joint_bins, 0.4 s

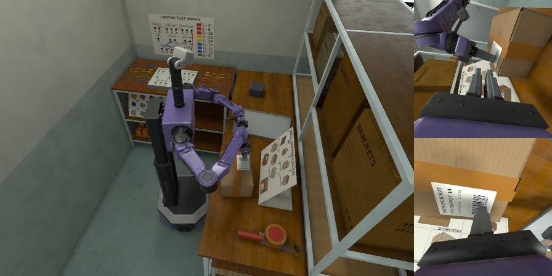R joints 86 64 100 127 -64 -105 79, 447 -199 133, 22 7 -97, -29 96 0, 0. L joints 48 39 120 114 -58 -36 48, 445 -76 184, 6 -99 -14, 1 14 -99, 12. Torso joints 788. Base. Camera 225 -1143 1276, -1 69 -72, 100 0 -1

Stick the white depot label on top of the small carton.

127 126 127 127 126 129 129 4 128 128 129 128 129 128 127 33 128 128 128 128
